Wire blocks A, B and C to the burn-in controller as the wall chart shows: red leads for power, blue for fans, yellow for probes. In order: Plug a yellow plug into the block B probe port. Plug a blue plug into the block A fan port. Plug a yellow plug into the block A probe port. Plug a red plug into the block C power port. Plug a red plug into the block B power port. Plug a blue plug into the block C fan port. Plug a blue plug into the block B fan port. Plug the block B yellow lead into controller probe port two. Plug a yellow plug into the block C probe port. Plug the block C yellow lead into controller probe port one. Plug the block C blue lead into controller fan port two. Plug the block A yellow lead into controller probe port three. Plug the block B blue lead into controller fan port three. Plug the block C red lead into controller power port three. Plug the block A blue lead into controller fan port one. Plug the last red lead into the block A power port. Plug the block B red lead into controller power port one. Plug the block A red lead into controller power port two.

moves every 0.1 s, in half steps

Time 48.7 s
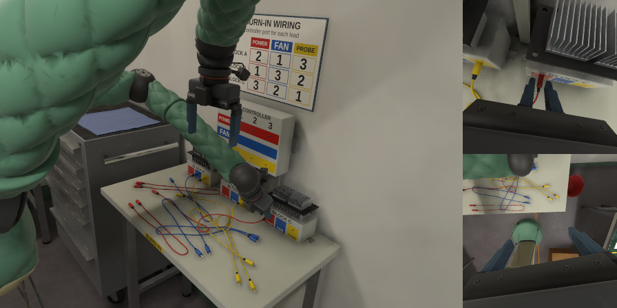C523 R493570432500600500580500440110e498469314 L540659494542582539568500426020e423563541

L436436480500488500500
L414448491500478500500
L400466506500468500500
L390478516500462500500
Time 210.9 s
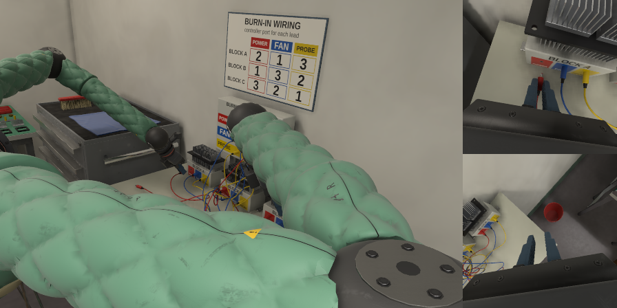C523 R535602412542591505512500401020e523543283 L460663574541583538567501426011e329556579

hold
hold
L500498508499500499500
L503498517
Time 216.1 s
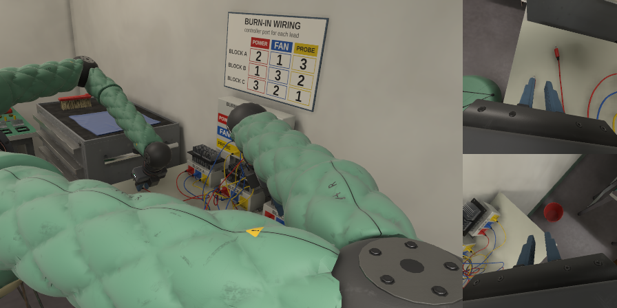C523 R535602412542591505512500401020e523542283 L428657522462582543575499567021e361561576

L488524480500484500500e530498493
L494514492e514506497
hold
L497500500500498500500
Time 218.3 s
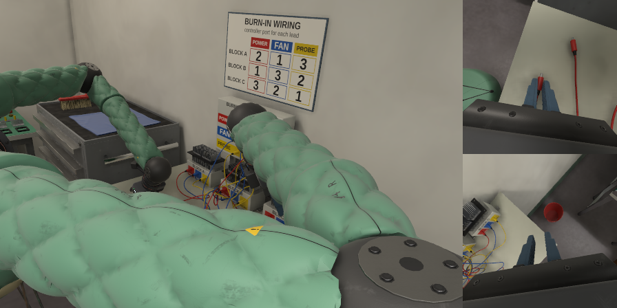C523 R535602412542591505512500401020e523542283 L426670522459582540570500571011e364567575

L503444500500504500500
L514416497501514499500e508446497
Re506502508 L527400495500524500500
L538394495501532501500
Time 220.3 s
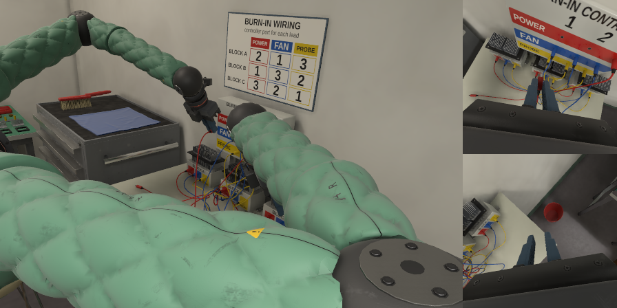C523 R535602412542591505512500401020e523542284 L494595524537582543576500435011e369522566

L578498543499522499500
L554500536500512500500e530518495
L533500526501506499500e525510494
L514500514
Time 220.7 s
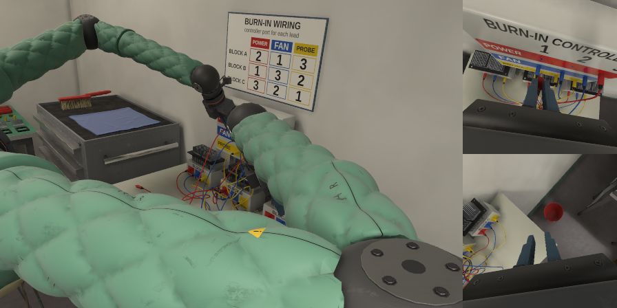C523 R535602412542591505512500401020e523542283 L508595532542582539568501427011e373524566

L502500507
hold
hold
hold
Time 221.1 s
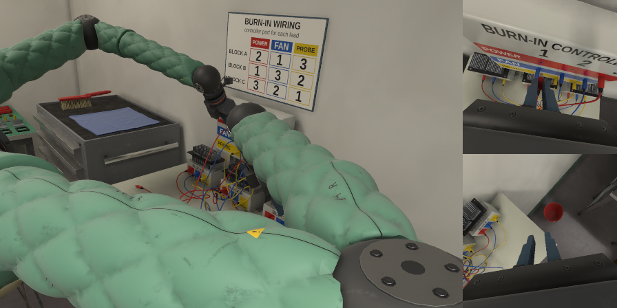C523 R535602412542591505512500401020e523542283 L508595533542582539568500426011e373525566

hold
hold
hold
hold
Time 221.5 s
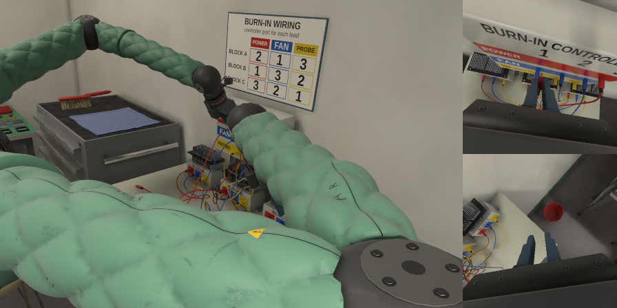C523 R535602412542591505512500401020e523542283 L508595532542582539568500427011e373525566

L499496510
L500496520499500501500
L503498520
L509498514
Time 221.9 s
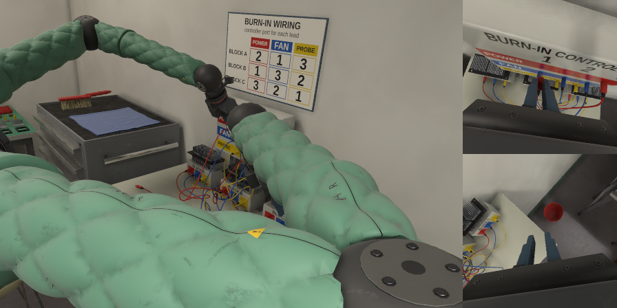C523 R535602412542591505512500401020e523542283 L509595536541583538568500427011e373525566

L510496510
L510496510
L507496510
L509496511
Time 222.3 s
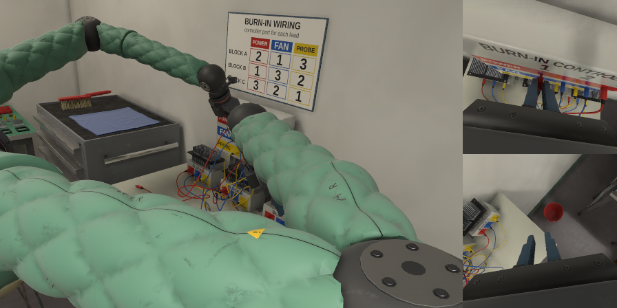C523 R535602412542591505512500401020e523543283 L512595538541583538568501427011e374526566

L513496515
L516496518500500497500
hold
hold
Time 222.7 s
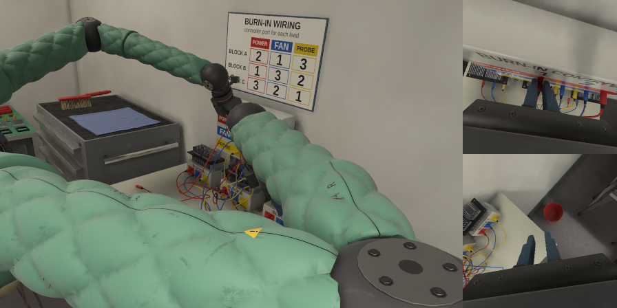C523 R535602412542591505512500401020e523542284 L513595539540584537568500427011e375527566

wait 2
L503496506
L499496501
L497496500
hold
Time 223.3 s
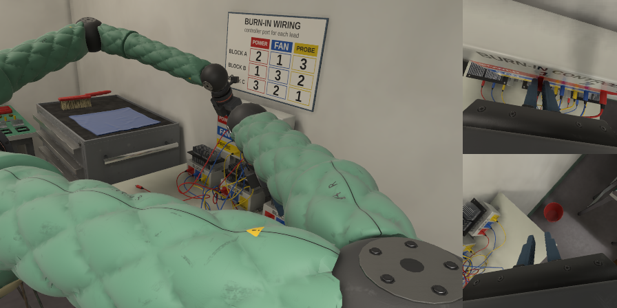C523 R535602412542591505512500401020e523542284 L513595539541583538568500427011e375526566

L496496499
hold
hold
L497496500500500500510
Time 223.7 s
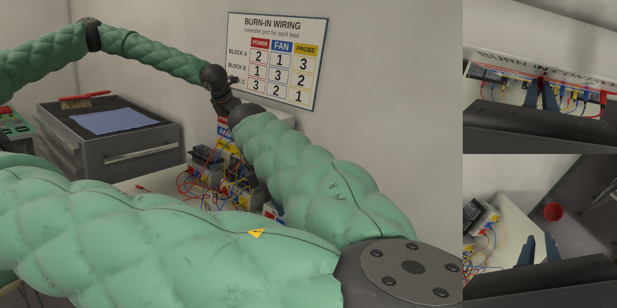C523 R535602412542591505512500401020e523543283 L513595539541583538568500427011e375526566

L497496500500500500509
hold
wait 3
L497498500
hold
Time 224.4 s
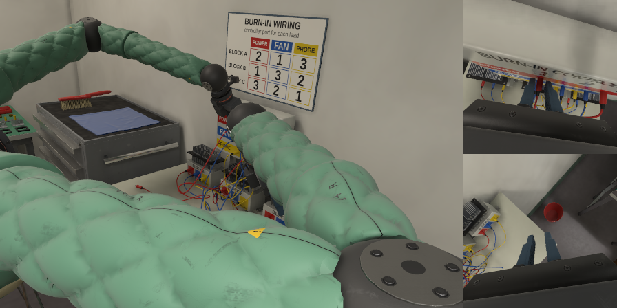C523 R535602412542591505512500401020e523542283 L513595539541583538568500427020e375526566

hold
hold
L487476493
L474456483
L452454475500492500500e486474497
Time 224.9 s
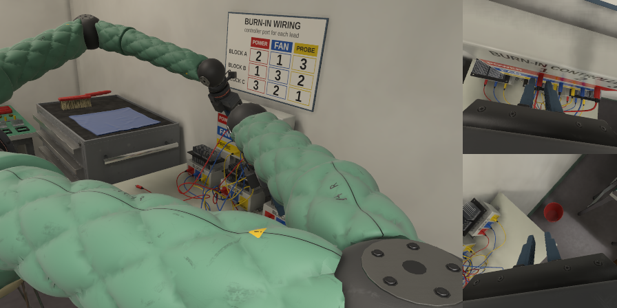C523 R535602412542591505512500401020e523542283 L510590537541583539568500427020e373524566

L430472474500480500500e482476499
L415502487500466500500
L407530501500456500500
L407548513500450500500
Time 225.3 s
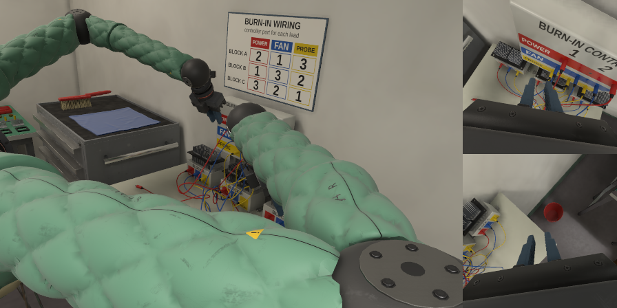C523 R535602412542591505512500401020e523542283 L492592535530582548585500447020e367521567

L411552514500448500500
L413554515500448500500
L411556517501446501500e502522507
L414556517500448503500e502524507
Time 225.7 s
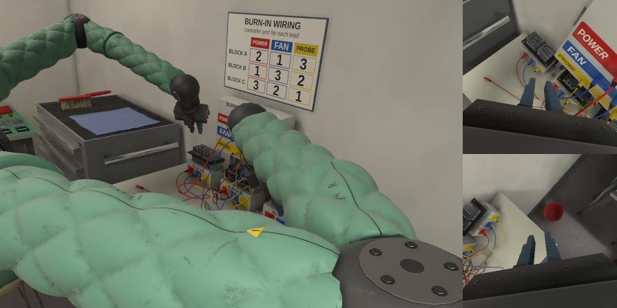C523 R535602412542591505512500401020e523542283 L474604538510582556599499483020e363524569

L414558517500448500500
L414560517500448500500
L415560518500448500500
L420560517499448501500
